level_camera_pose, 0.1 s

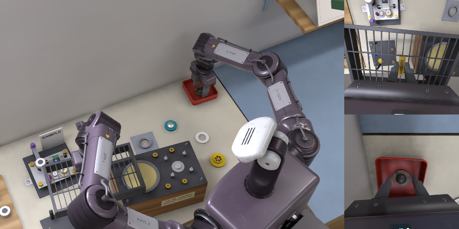R 227 1775 1380, 0 100 0, 54 0 -84, 52. L -140 1557 864, 0 100 0, 94 0 34, 14. Base. Camera 1802, 5 82 58, 100 -7 0
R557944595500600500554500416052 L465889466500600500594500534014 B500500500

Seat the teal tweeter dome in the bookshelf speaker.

R556938594500600499564500423052 L465889466500600500594500534000
